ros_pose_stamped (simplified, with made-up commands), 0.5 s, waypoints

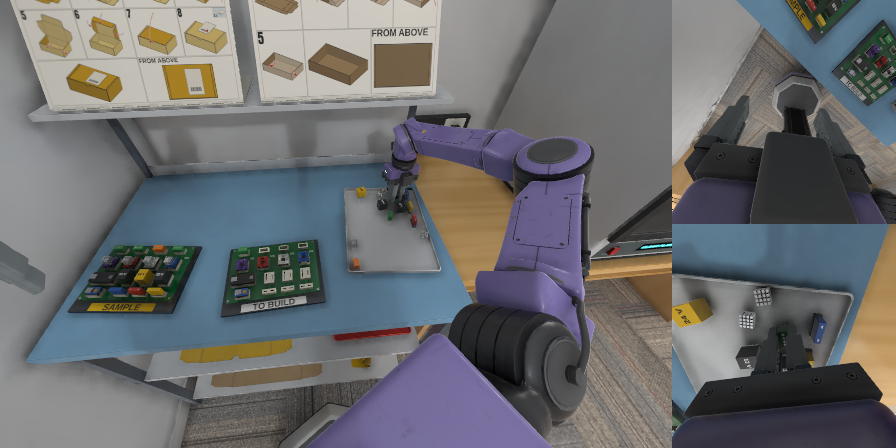R 505 -555 26, 0 0 -100, -31 -95 0, 13. L 441 210 309, 0 0 -100, 0 -100 0, 94. Base. Head -35 48. Camera 115 -46 571, 55 -39 -74, -58 -82 0
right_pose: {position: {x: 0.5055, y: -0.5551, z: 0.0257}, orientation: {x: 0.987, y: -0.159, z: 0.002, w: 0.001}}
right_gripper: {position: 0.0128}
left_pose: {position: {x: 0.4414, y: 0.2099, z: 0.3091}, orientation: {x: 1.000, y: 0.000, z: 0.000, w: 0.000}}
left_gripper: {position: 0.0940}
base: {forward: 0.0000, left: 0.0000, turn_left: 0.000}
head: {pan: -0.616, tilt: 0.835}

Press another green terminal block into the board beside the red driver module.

right_pose: {position: {x: 0.5052, y: -0.5489, z: 0.0448}, orientation: {x: 0.993, y: -0.116, z: 0.013, w: 0.006}}
right_gripper: {position: 0.0000}
left_pose: {position: {x: 0.4414, y: 0.2098, z: 0.3091}, orientation: {x: 1.000, y: 0.000, z: 0.000, w: 0.000}}
base: {forward: 0.0000, left: 0.0001, turn_left: 0.000}
